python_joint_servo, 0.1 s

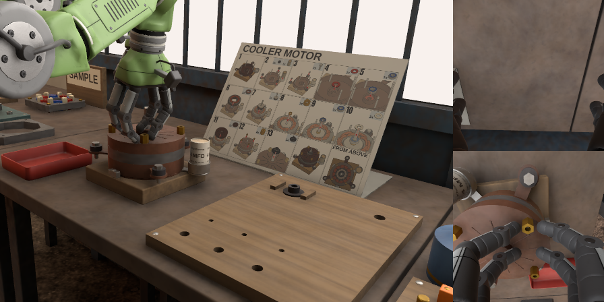R joints -31 -23 56 80 65 -141 -103, 372 29 101, -4 17 -98, -98 -22 0, 18, tips 18 -16 146, 18 18 146, -18 17 146, -18 -17 146. L joints 20 0 61 47 129 137 37, 522 358 125, 0 0 -100, -31 95 0, 126, tips 19 86 139, 18 -86 139, -18 -86 139, -18 86 139. Torso joints 730. Base. Camera 81 -681 307, 54 79 -30, 83 -55 6
right.servo_j([-0.548, -0.408, 0.985, 1.397, 1.127, -2.457, -1.800])
right.gripper.move(0.018)
right.move_thumb(0.018, -0.016, 0.146)
right.move_index(0.018, 0.018, 0.146)
right.move_middle(-0.018, 0.017, 0.146)
right.move_ring(-0.018, -0.017, 0.146)
left.servo_j([0.350, 0.007, 1.057, 0.813, 2.243, 2.390, 0.637])
left.gripper.move(0.126)
left.move_thumb(0.019, 0.086, 0.139)
left.move_index(0.018, -0.086, 0.139)
left.move_middle(-0.018, -0.086, 0.139)
left.move_ring(-0.018, 0.086, 0.139)
torso.move(0.730)
base.move(0.000, 0.000, 0.000)

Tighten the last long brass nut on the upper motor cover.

right.servo_j([-0.548, -0.408, 0.986, 1.396, 1.127, -2.458, -1.799])
right.gripper.move(0.011)
right.move_thumb(0.018, -0.011, 0.146)
right.move_index(0.018, 0.014, 0.146)
right.move_middle(-0.018, 0.012, 0.146)
right.move_ring(-0.018, -0.014, 0.146)
left.move_thumb(0.019, 0.087, 0.139)
left.move_index(0.018, -0.087, 0.139)
left.move_middle(-0.018, -0.085, 0.140)
left.move_ring(-0.018, 0.087, 0.139)
